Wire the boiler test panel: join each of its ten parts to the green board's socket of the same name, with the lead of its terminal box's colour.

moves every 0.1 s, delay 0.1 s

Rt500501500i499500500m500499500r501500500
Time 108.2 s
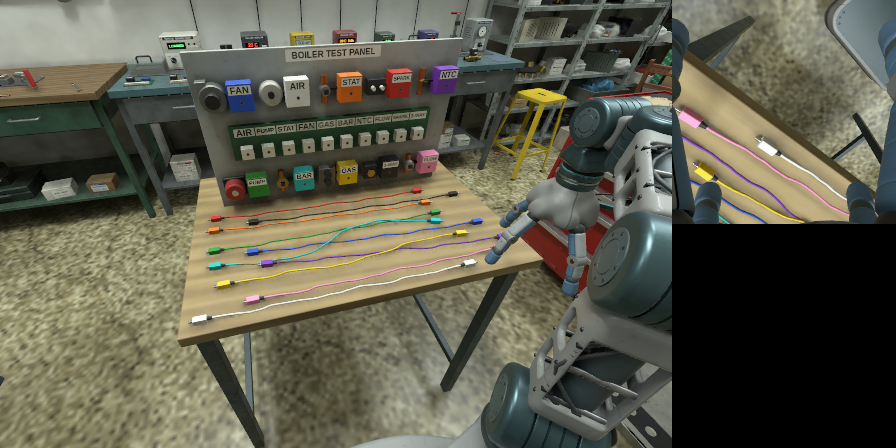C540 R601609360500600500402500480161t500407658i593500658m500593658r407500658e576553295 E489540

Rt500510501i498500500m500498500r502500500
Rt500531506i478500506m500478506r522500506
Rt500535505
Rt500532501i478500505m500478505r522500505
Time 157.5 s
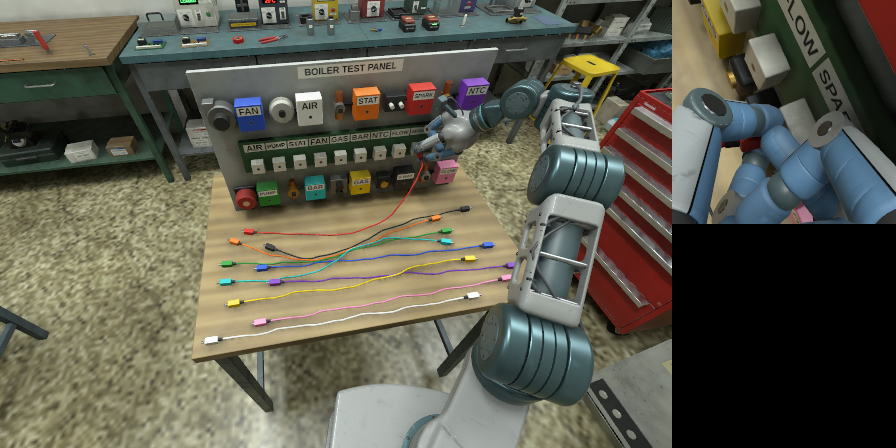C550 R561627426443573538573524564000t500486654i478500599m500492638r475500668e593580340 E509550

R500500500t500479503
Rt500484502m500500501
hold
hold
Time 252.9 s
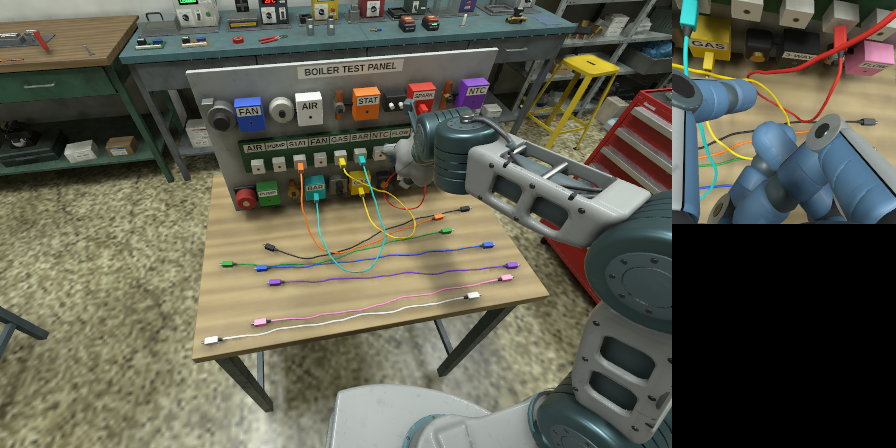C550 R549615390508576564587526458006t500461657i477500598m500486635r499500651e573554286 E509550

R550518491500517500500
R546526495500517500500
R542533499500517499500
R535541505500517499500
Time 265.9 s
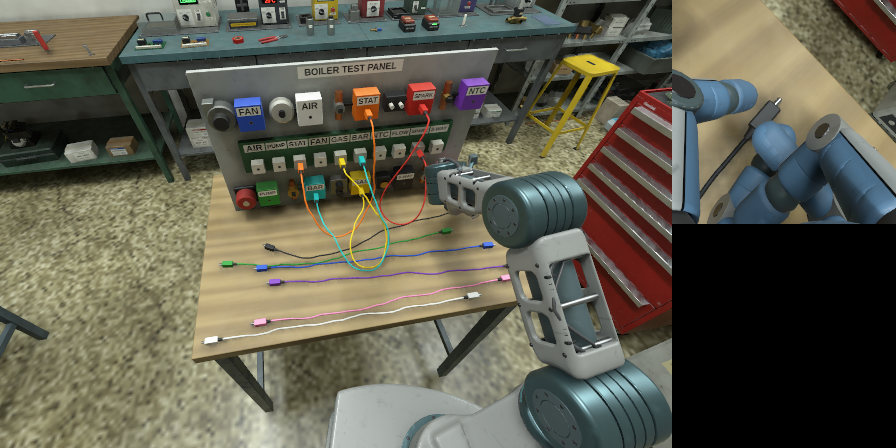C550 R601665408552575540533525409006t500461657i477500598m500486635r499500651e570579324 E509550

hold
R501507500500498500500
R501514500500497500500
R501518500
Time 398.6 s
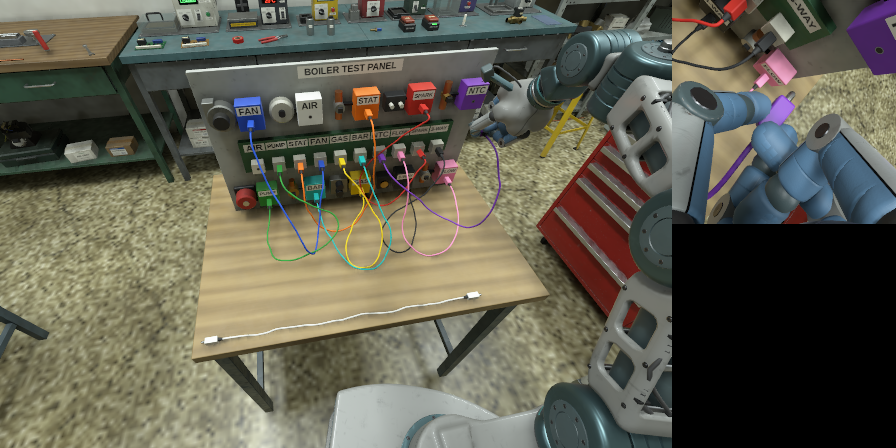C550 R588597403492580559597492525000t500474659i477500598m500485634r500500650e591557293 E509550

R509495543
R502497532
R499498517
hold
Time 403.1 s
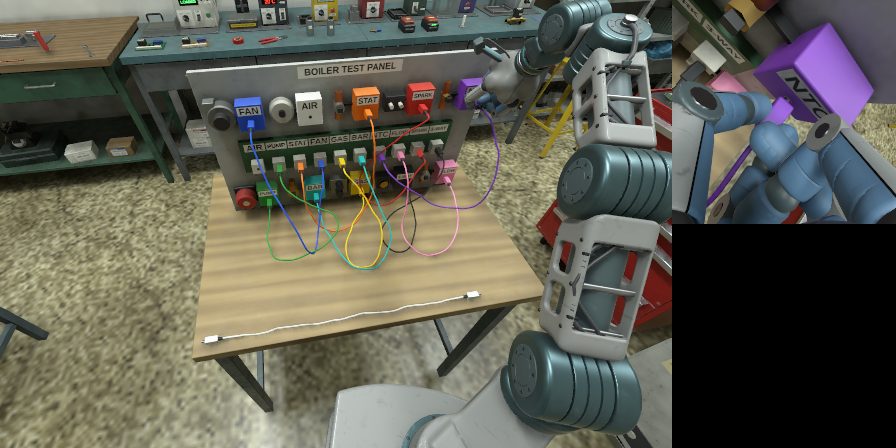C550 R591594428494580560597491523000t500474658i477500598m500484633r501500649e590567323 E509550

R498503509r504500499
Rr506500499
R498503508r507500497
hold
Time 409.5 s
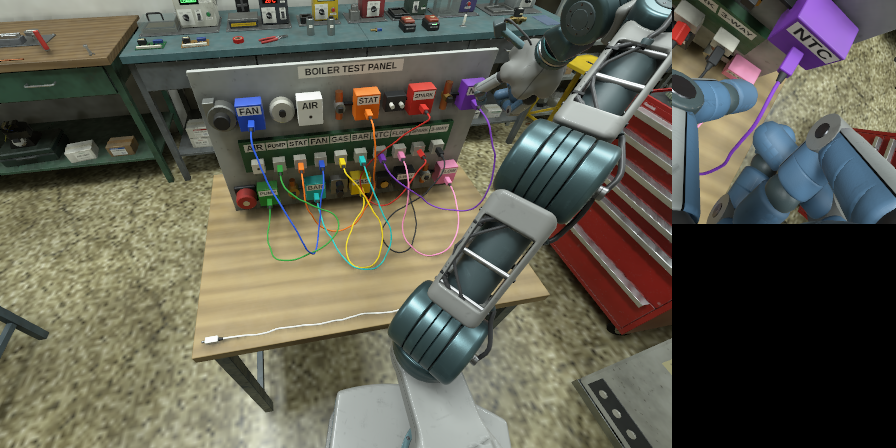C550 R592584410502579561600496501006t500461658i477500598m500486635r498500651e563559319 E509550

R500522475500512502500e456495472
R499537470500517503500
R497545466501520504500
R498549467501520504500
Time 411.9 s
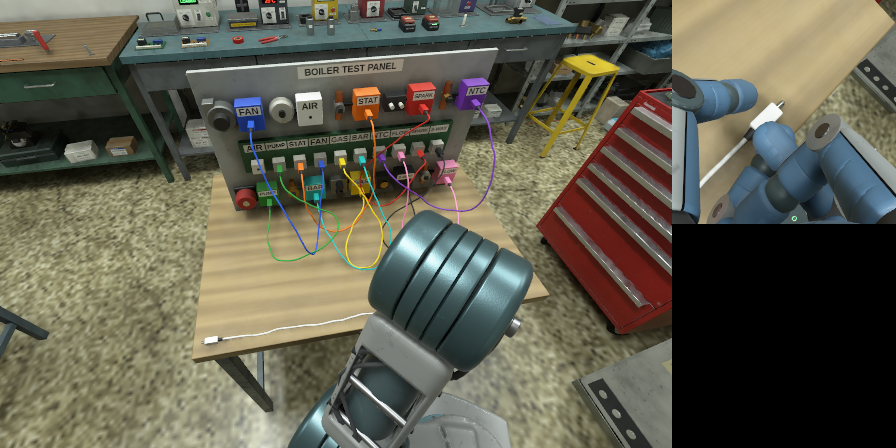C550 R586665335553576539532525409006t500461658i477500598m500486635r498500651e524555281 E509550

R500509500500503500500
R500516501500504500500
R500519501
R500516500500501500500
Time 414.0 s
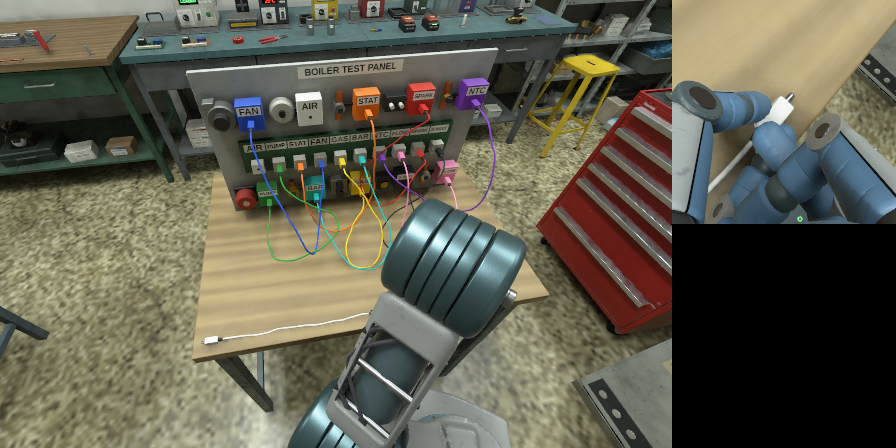C550 R586672335554575537528526407000t500474658i477500598m500486635r499500650e528559288 E509550

R498477508500499500500
R495463514500494500500
R491455518500488500500
R487451521500484500500
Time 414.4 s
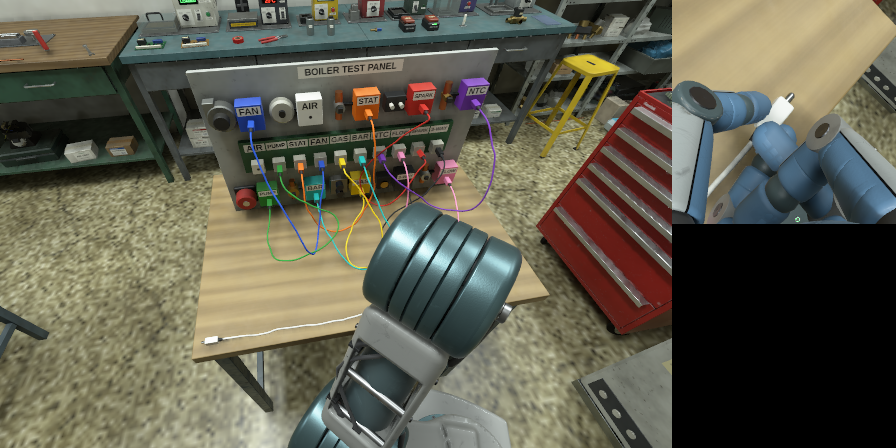C550 R584661339552576540533525409000t500474658i477500598m500486635r499500651e523555283 E509550

R484452522500482500500
R481454522500480500500
R479456522500480500500
R476457522500480500500
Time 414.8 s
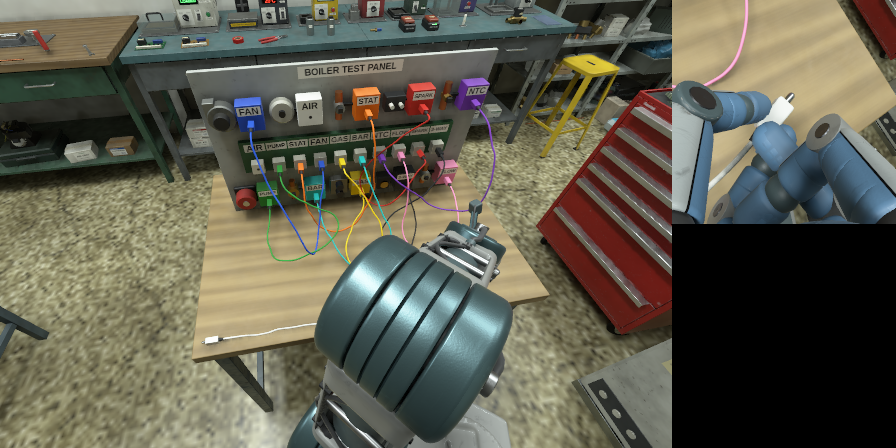C550 R576641349540575552556525421000t500474658i477500598m500486635r499500651e514550270 E509550

R474459523500480501500e487497491
R471461523500480501500
R469463524500480500500
R467465524500480500500
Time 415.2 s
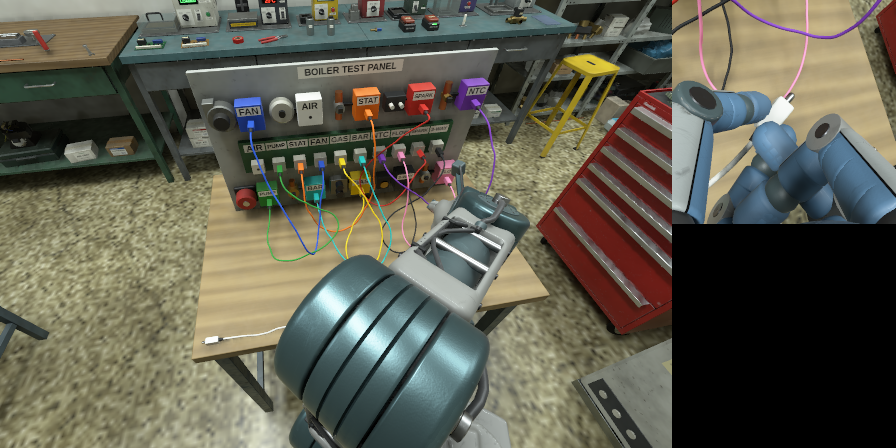C550 R564624358524576561576525440000t500474658i477500598m500486635r499500650e509549265 E509550

R465466524500480501500
R463469524500480501500
R461471524501480501500
R460473524501480501500
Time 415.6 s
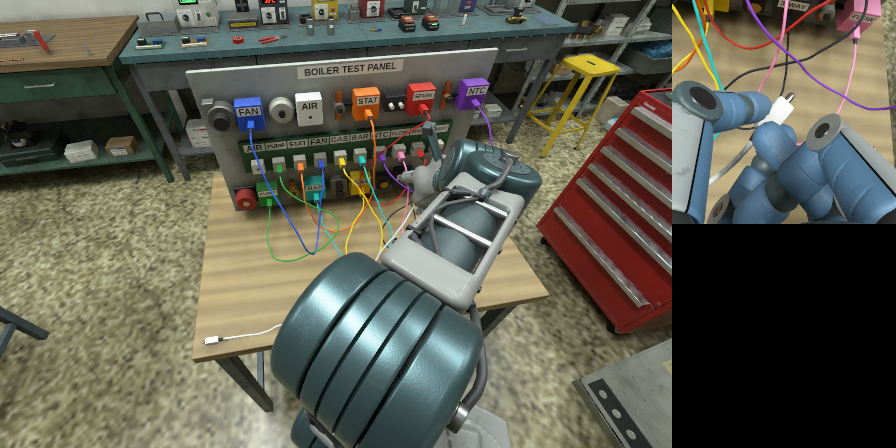C550 R549611368506576565590525463000t500474658i477500598m500486635r499500650e508549266 E509550

R458475524500480501500
R456479524500480501500
R455481525500480501500
R455484526500480501500
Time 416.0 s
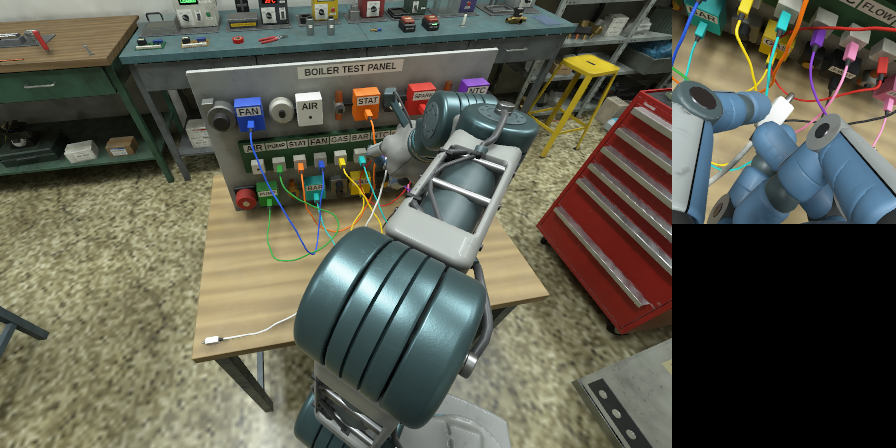C550 R530600378487576564596525490000t500474658i477500598m500486635r499500650e511549272 E509550

R454486527500481501500
R453490528501481501500
R453493530501482501500
R455497533500488501500e505511537
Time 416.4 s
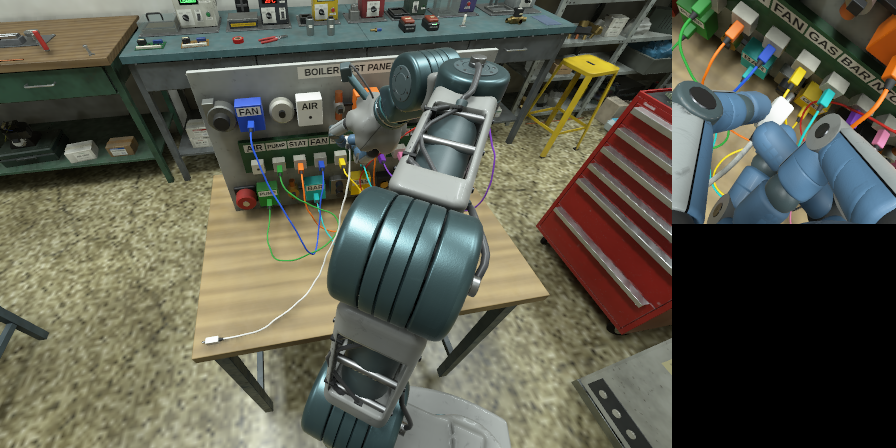C550 R510595389470576557595525517000t500474658i477500598m500486635r499500650e515550284 E509550

R458501534e498512532
R466503530501499501500
R478503525
R491502516
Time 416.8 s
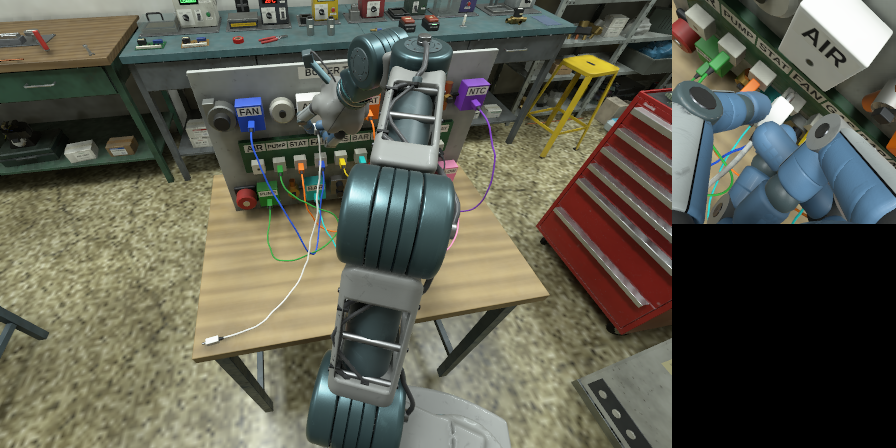C550 R494595402466577554594525524000t500474658i477500598m500486635r499500650e516555298 E509550

R498501506
hold
hold
hold
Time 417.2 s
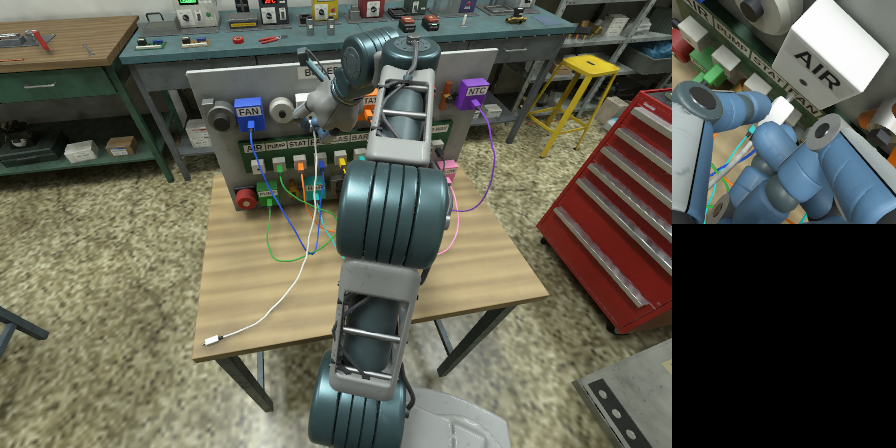C550 R493596404465576555594525524000t500474658i477500598m500486635r499500650e515556301 E509550

hold
R499500506499500500500
R498500512498500500500
R499500514
R499500511
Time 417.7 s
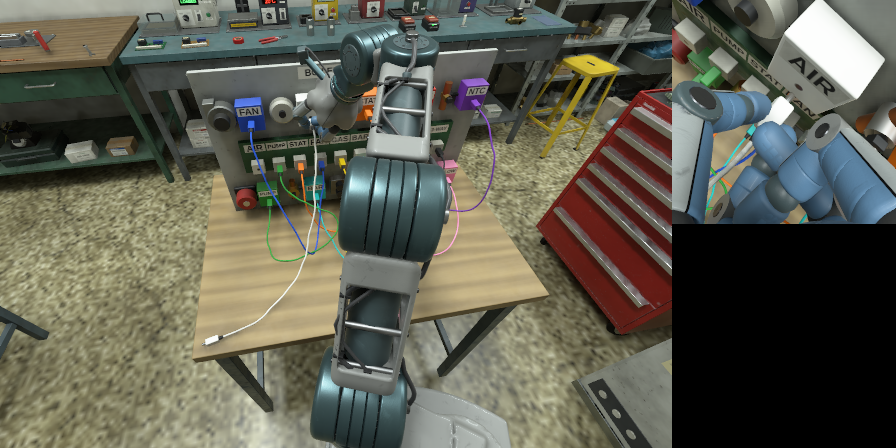C550 R492596407466577554594525524000t500474658i477500598m500486635r499500650e516557304 E509550

hold
R500501505500501501500
hold
R500500504
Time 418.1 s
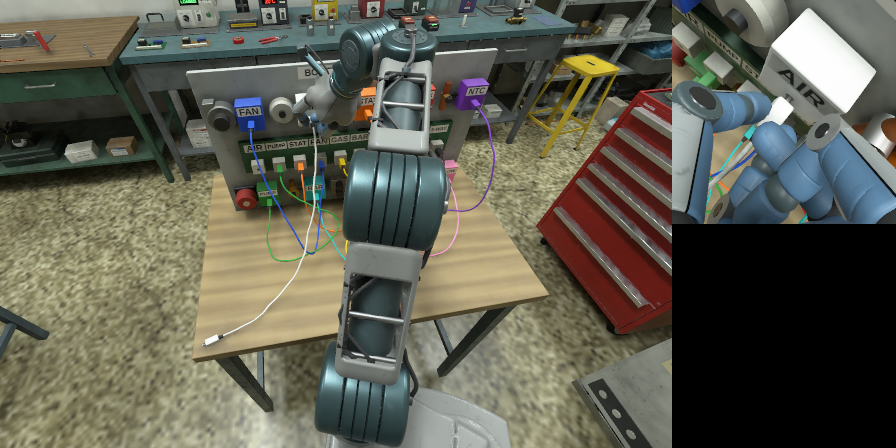C550 R492596409465577553594526524000t500474658i477500598m500486635r499500650e517557307 E509550

hold
hold
R500501506
R500501508
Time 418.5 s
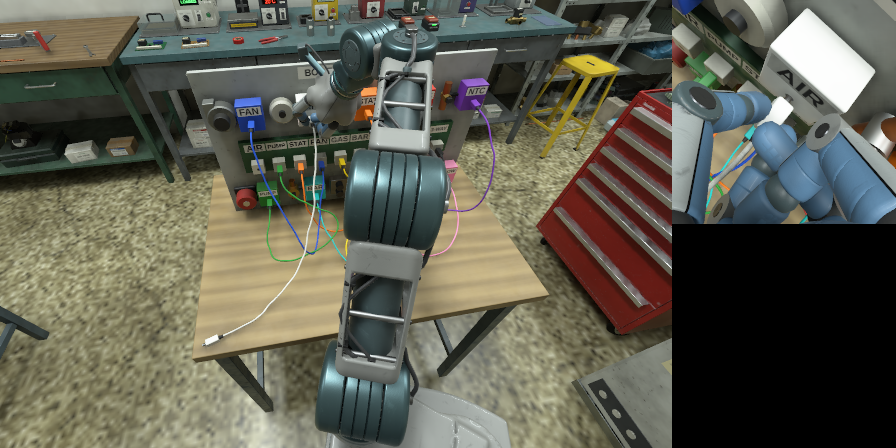C550 R492596409465577553594526524000t500474658i477500598m500486635r499500650e517557308 E509550

R500501509
R500502509
R500503509
R500503509
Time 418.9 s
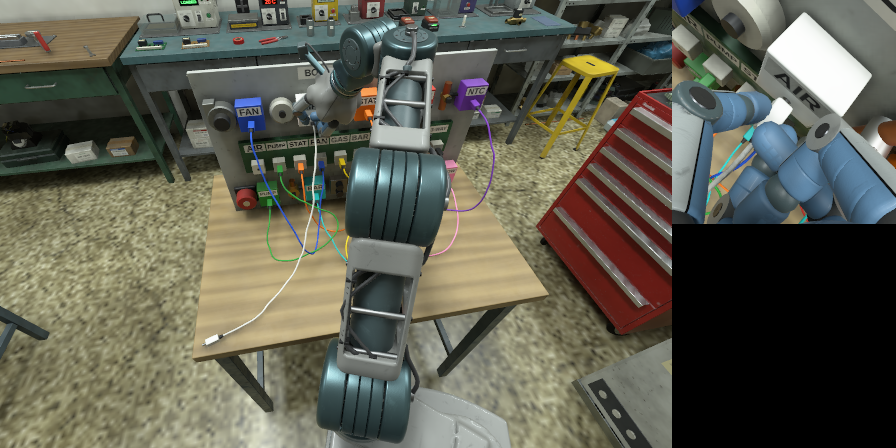C550 R492595410465577553593526524000t500474658i477500598m500485634r500500650e517558309 E509550

R500503509
R500503510
hold
hold
R501502507
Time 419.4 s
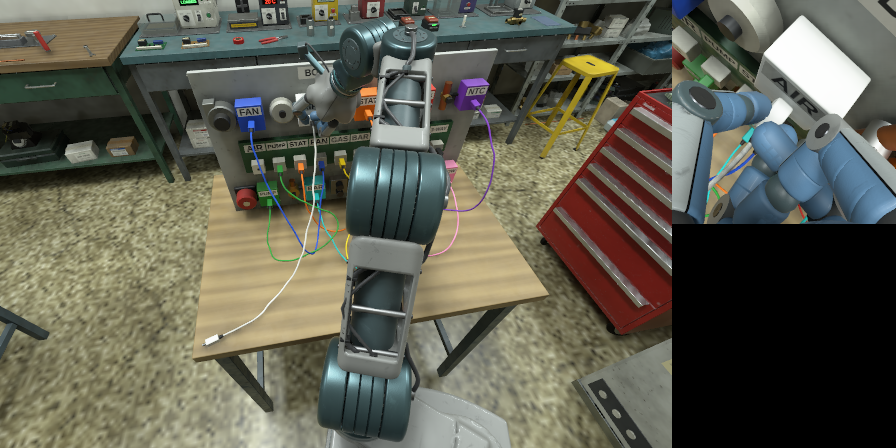C550 R492596411465577553593526525000t500474658i477500598m500485634r500500649e517558310 E509550

hold
hold
R501501502
R501500498
R501500497
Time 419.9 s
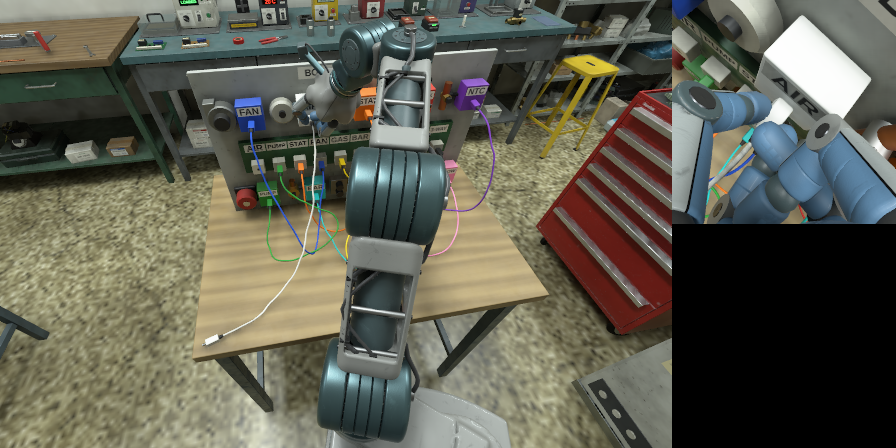C550 R492596410465577553593526524000t500474658i477500598m500485634r500500649e517558309 E509550

hold
hold
hold
Rt500507496r502500499
Rt500485498r504500498
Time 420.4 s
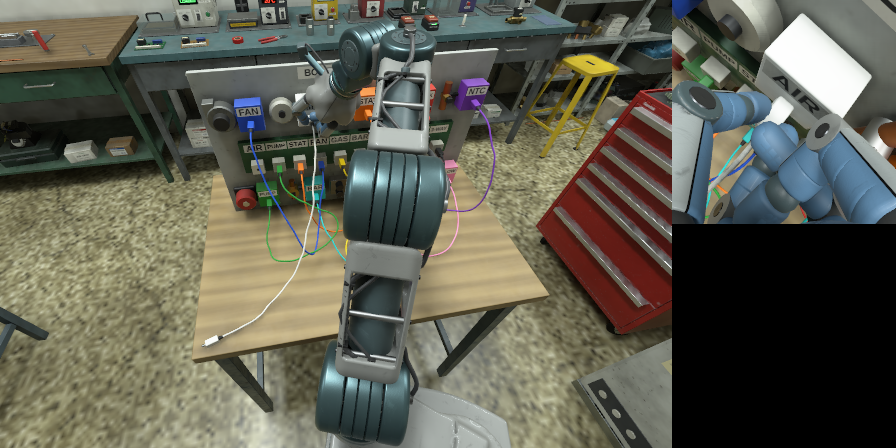C550 R492596409465577554594526523000t500474658i477500598m500485633r501500649e517557307 E509550

Rt500488496
Rt500488495r503500498
Rt500491500
Rt500497503r503500498
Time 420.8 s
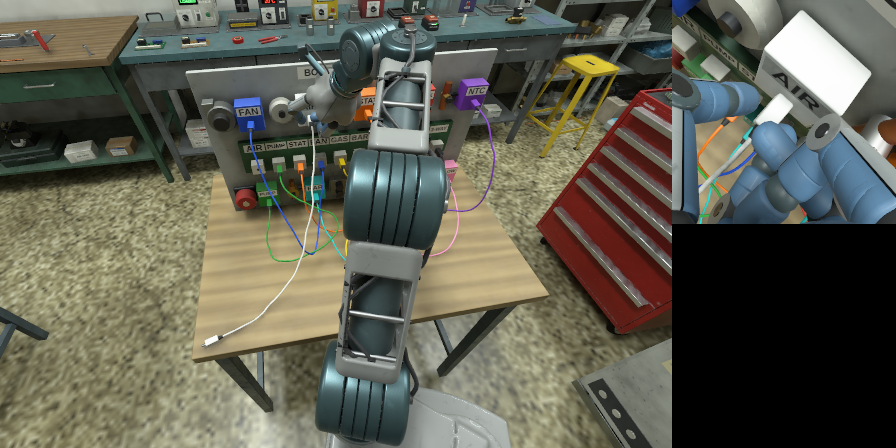C550 R492596409465577554594526523005t500462654i477500598m500485634r499500651e517557307 E509550

Rt500501504
Rt500504502
hold
hold
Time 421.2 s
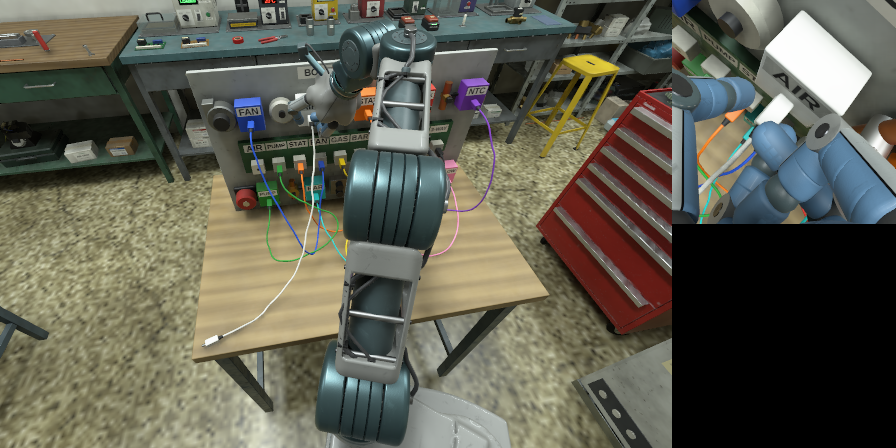C550 R492596409465577554594526523007t500460658i477500598m500485634r499500651e517557307 E509550

hold
R501487495
R501474490500498500500
R501465480500491500500
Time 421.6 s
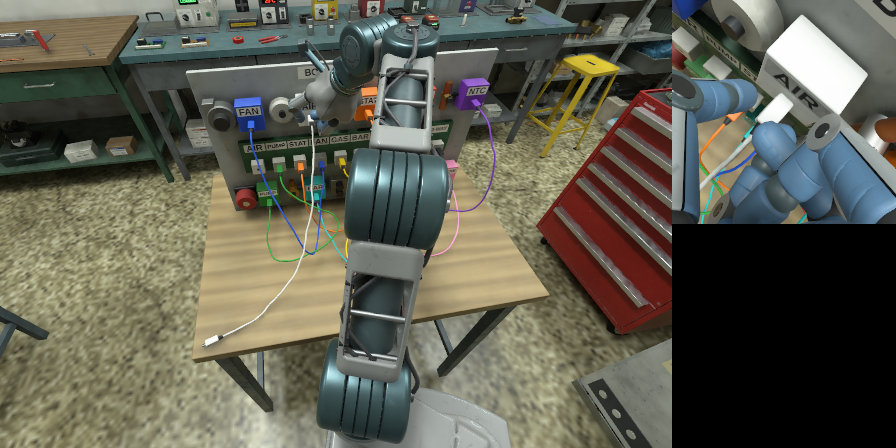C550 R492592408465577554594526524006t500461658i477500598m500486635r499500651e517557307 E509550

R500466471500484500500
R498476462500481500500
R493489455500480500500e519489491
R485501452499479501500e513489481
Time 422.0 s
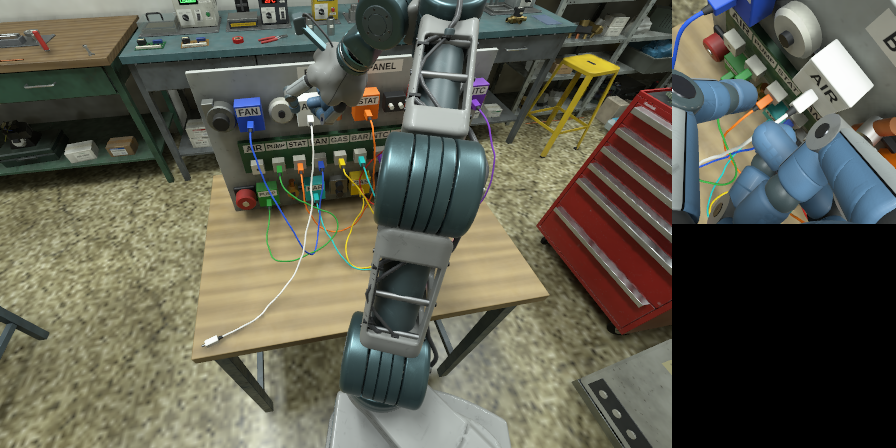C550 R491580395455577546587525543006t500461658i477500598m500486635r499500651e524553308 E509550

R483510454499479501500e509492477
R480517457499479501500e506495477
R477522459499479500500e506497479
R476525461499480500500e506498482
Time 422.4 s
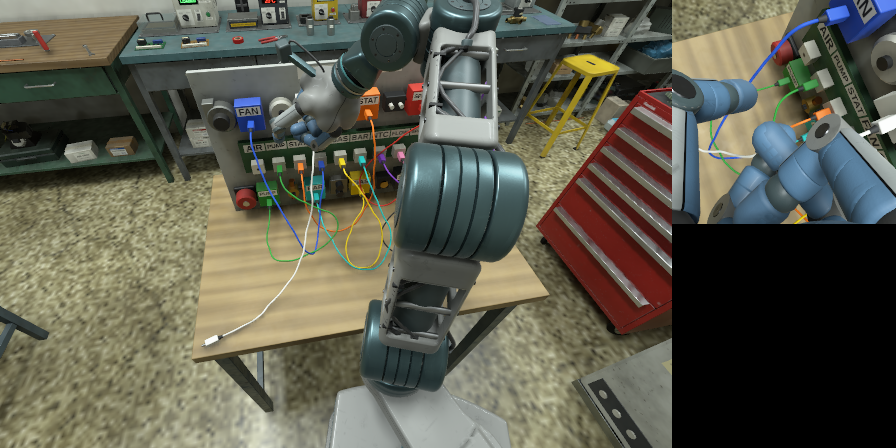C550 R483585376443576531570525566006t500461658i477500598m500486635r499500651e528549299 E509550

R476527464499480500500e507500486
R475529465500480500500e502500491
R475531467500480500500
R474532468500480500500
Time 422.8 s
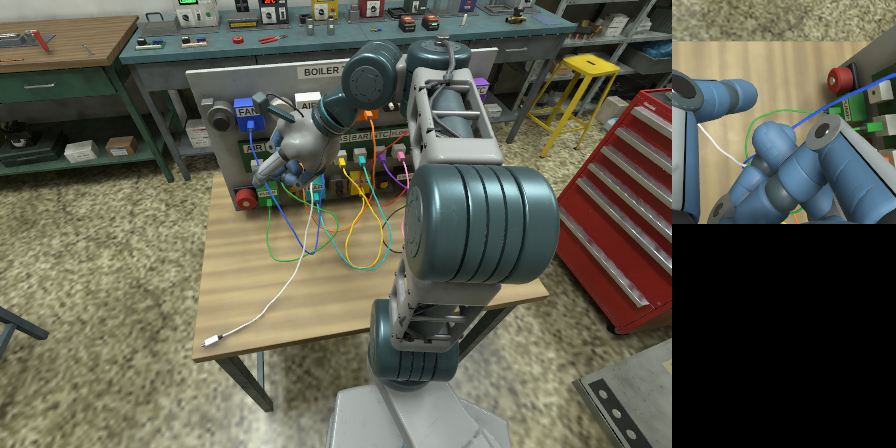C550 R472596360437576514549525584006t500461658i477500598m500486635r499500651e530549292 E509550

R474533470499481500500
R473534471499481500500
R474535472500481500500
R474536472500480500500
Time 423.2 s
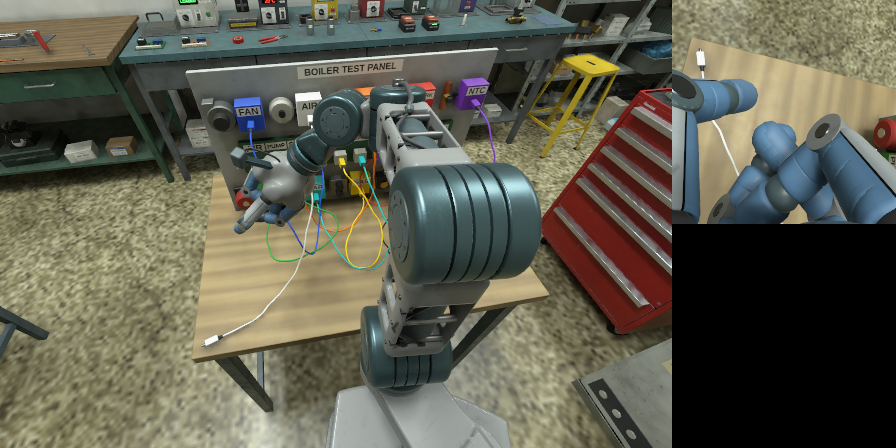C550 R461611347436576495523526594006t500461658i477500598m500486635r499500651e526549292 E509550

R474537473500480500500
R475539475500481500500
R475539475500481501500
R476540475500481501500
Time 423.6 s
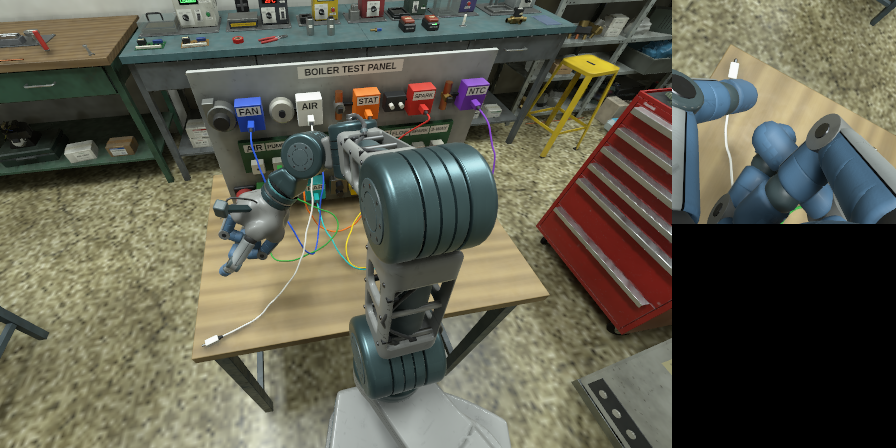C550 R450627335439576477495526597006t500461658i477500598m500486635r499500651e521550299 E509550

R476541477501481500500
R477542478501481500500
R478543478500481500500
R480544480500481500500
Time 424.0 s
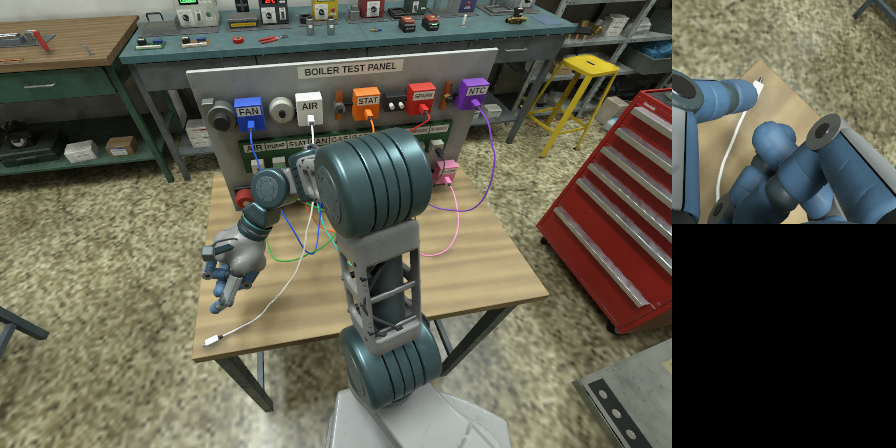C550 R440645325448576461468525591006t500461658i477500598m500486635r499500651e511554310 E509550

R481544482500482500500
R485539486500487500500
R490531491500494500500
R495517496501498501500
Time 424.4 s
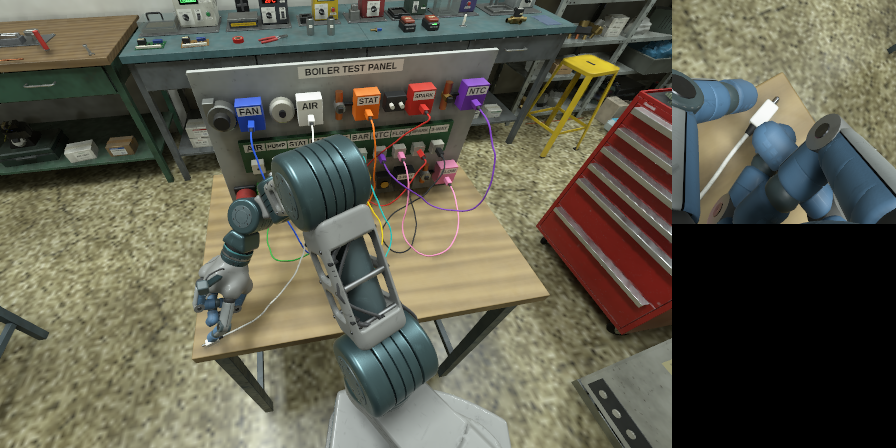C550 R434662317458575449448526582006t500461658i477500598m500486635r499500651e498563320 E509550

hold
hold
hold
hold
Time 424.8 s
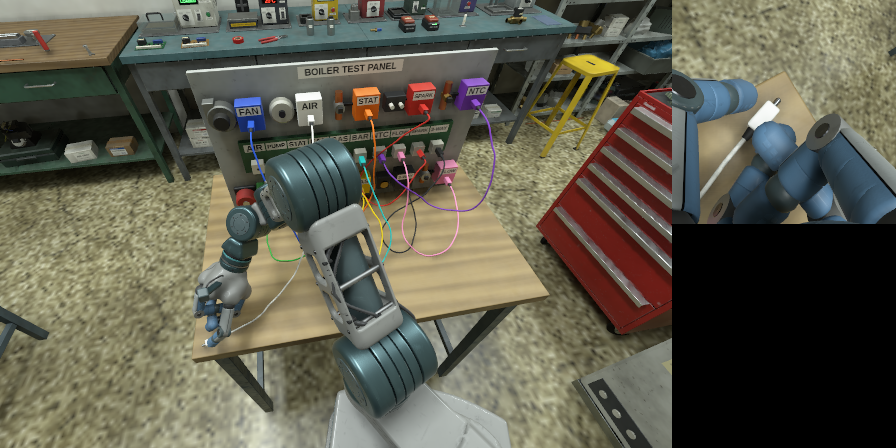C550 R433665317458576450447525581006t500461658i477500598m500486635r499500651e495566322 E509550

hold
R500507499500499500500
R500515499500497500500
R500519499
R501518500
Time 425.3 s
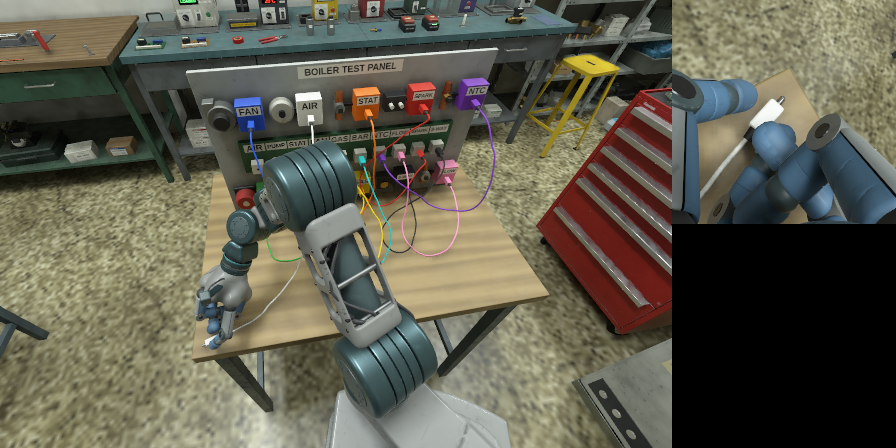C550 R433669317459575449445525580006t500461658i477500598m500486635r499500651e494567323 E509550

R501511500
hold
hold
R499501500501499497500
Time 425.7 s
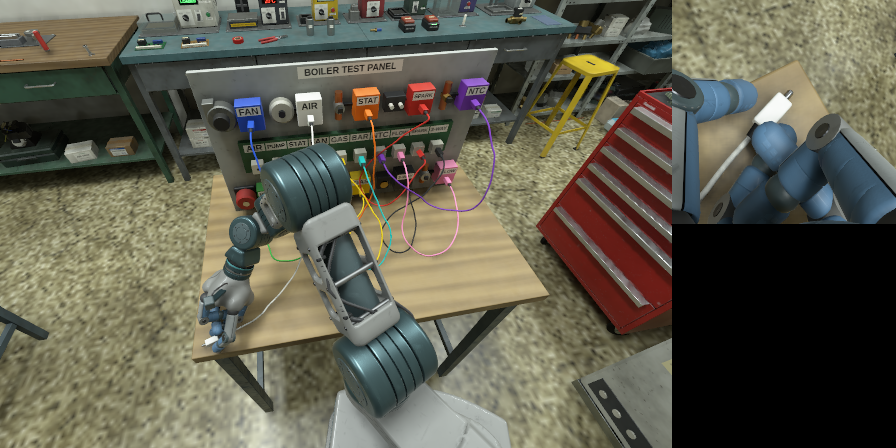C550 R433673317459575449445525580006t500461658i477500598m500486635r499500650e492570326 E509550

R499501500501499495500
hold
R500501500501500499500
hold
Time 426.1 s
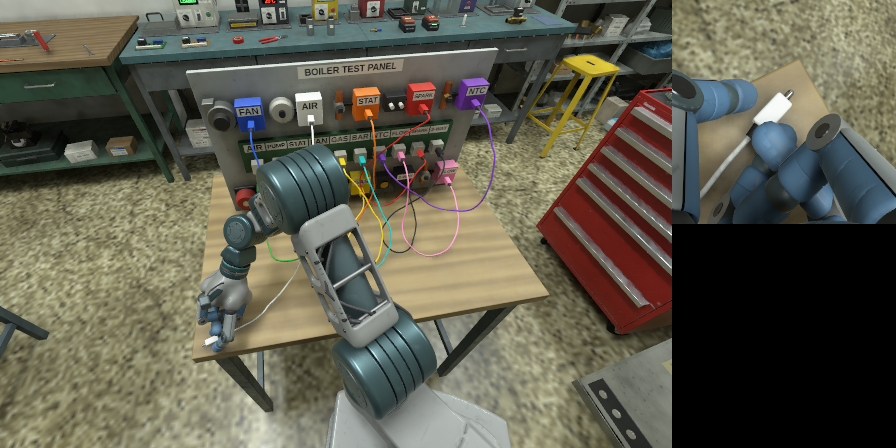C550 R433673317463578449445526580006t500461658i477500598m500486634r499500650e491570324 E509550

hold
Rt500511500
Rt500513503
Rt500521497
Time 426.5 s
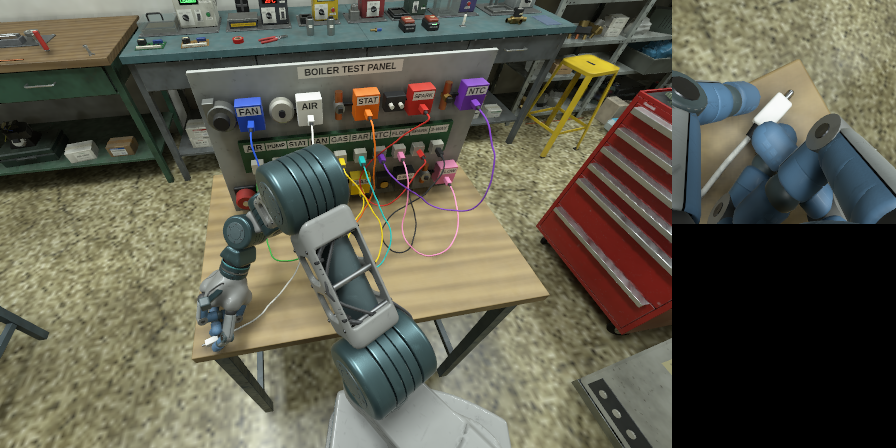C550 R433673317463578449445526580000t500467658i477500598m500486634r499500650e491569324 E509550

Rt500527490
Rt500532483
Rr505500496
Rr508500494
